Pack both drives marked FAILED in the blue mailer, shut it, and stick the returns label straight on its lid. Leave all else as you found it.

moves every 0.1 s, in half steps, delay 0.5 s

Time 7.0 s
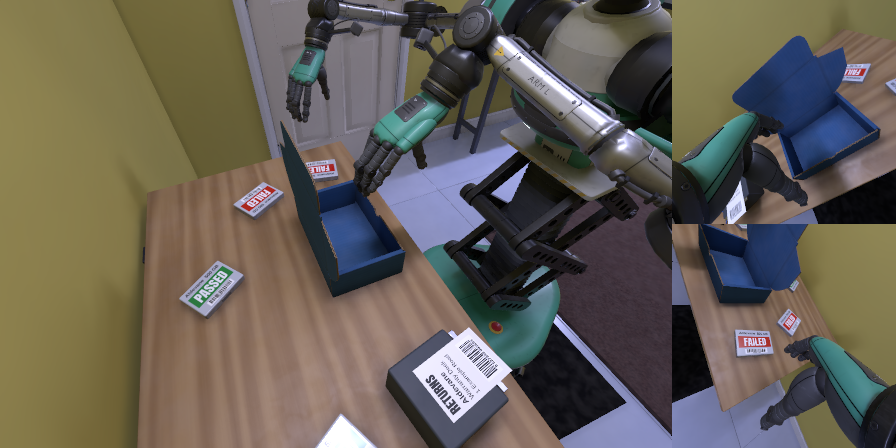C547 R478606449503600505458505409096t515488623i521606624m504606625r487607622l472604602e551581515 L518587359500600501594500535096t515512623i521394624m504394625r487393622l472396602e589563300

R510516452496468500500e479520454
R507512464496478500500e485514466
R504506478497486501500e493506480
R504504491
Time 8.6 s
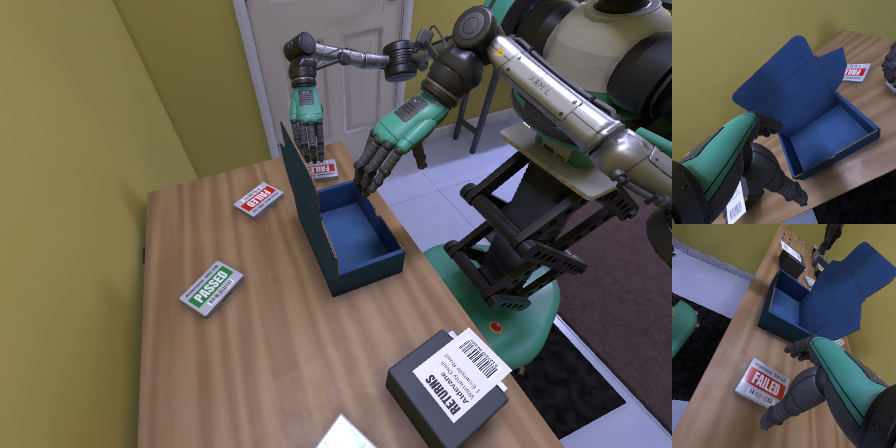C547 R480616425500600500512500401096t515488623i521606624m504606625r487607622l472604602e539596493 L518588359500600501594500535096t515512623i521394624m504394625r487393622l472396602e589563300

R501576492t500501500i500499500r500499500l500499501
R501564496t500505501i500497501m500499500r500496500l500497502
R500552500t500514502i500492502m500496500r500494500l500496502
R500542500t500505500i500494500m500495500r500496500
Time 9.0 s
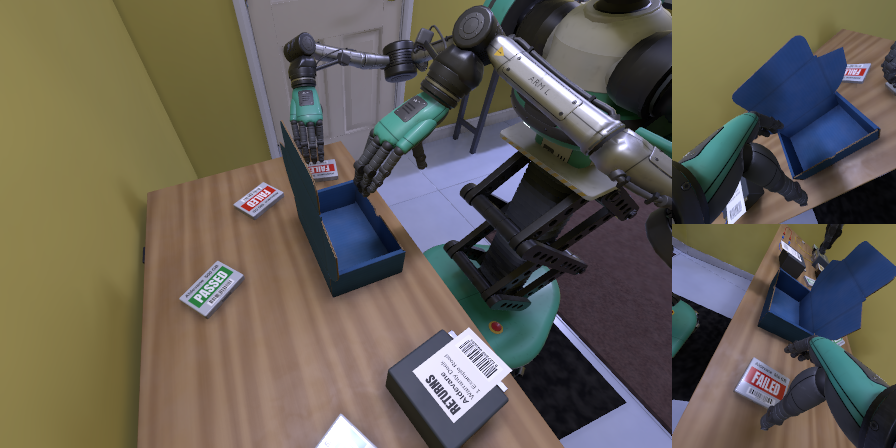C547 R480616425500600500512500401096t515488623i521606624m504606625r487607622l472604602e539596493 L518588359500600501594500535096t515512623i521394624m504394625r487393622l472396602e589563300

R502524501t500502499m500495500r500495500l500498501
Rt500498499i500500499m500495500l500498501
Rt500504500i500499500m500497500
Rt500515501i500493501m500493501r500495500l501495502
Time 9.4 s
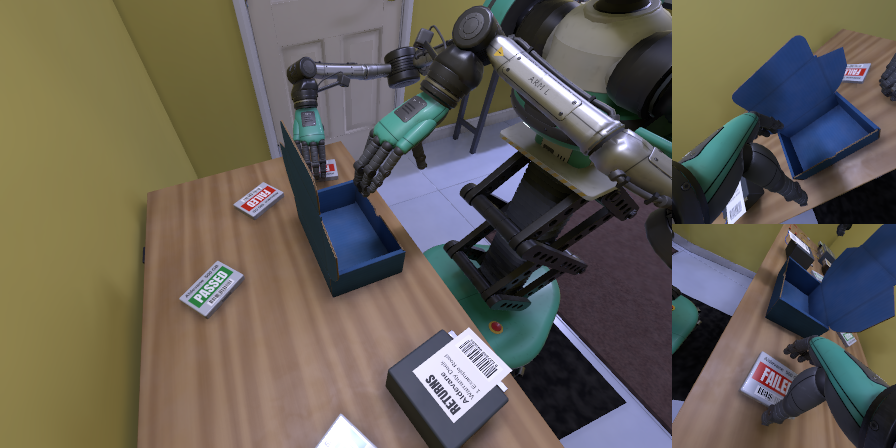C547 R480630424500600500514500401096t515492624i521602625m504604625r488603622l472601604e541600492 L518588359500600501594500535096t515512623i521394624m504394625r487393622l472396602e589563300

Rt501524500i500488501m500491501
Rt501528498i500485501m500489501
R499506502i499484501m500490500r500495500
Rt501526497i499481500m500491500l500498501
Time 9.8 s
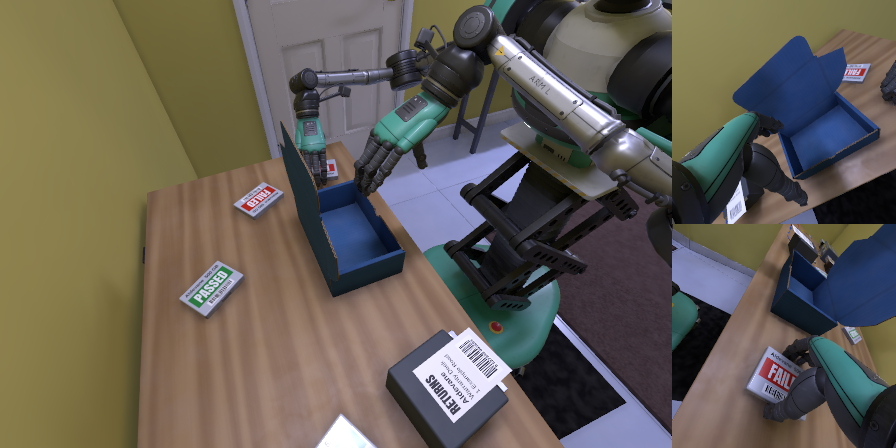C547 R480635424500600499514499401084t515499624i521596625m504600625r488596622l472597606e542602492 L518587359500600501594500535096t515512623i521394624m504394625r487393622l472396602e589563300

hold
Rr500494500l500498501
Rt500527496
hold
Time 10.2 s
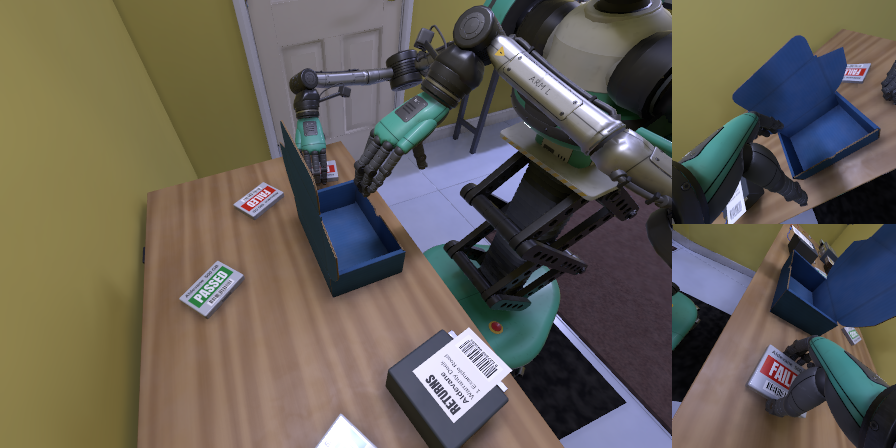C547 R480635424500600499514499401071t516508625i521594626m504595625r488594621l473593608e542602492 L518588359500600501594500535096t515512623i521394624m504394625r487393622l472396602e589563300

R501500503 L498500493502500501500
R501470496502498501500 L494484459510496502500
R503436486502494501500 L489470423521492501500
R512414462500492500500 L481464403530488501500
R521414438500490500500 L474468400535486503500
